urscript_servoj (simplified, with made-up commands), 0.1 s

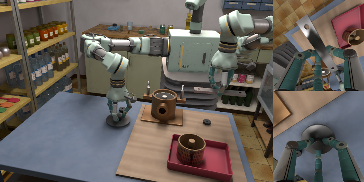R joints 107 64 -108 107 -116 104 -103, 451 -373 911, 0 0 -100, 38 -93 0, 26, tips 0 -22 146, 17 10 147, -18 10 146. L joints 119 12 -98 79 -101 116 20, 502 18 1087, 0 1 -100, 99 -13 0, 14, tips 0 32 146, 5 -5 143, -4 -5 145. Torso joints 295. Base. Camera 1276 -262 1446, -90 -4 -44, -5 100 3
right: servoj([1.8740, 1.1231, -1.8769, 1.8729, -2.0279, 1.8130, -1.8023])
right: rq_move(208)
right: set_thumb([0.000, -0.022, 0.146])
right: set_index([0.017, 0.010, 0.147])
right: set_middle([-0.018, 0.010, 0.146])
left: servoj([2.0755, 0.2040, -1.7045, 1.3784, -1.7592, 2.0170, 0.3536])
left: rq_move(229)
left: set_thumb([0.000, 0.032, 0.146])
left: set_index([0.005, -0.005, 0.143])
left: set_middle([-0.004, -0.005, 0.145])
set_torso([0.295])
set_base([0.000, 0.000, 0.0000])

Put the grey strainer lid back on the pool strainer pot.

right: servoj([1.9143, 1.1181, -1.8732, 1.8702, -2.0206, 1.8579, -1.8225])
right: rq_move(235)
right: set_thumb([0.000, 0.007, 0.130])
right: set_index([-0.018, -0.010, 0.119])
right: set_middle([0.016, -0.009, 0.120])
left: servoj([2.0781, 0.2053, -1.7033, 1.3806, -1.7592, 2.0176, 0.3545])
left: rq_move(209)
left: set_thumb([0.000, -0.001, 0.129])
left: set_index([-0.026, 0.014, 0.112])
left: set_middle([0.028, 0.017, 0.110])
set_base([0.000, 0.000, -0.0004])
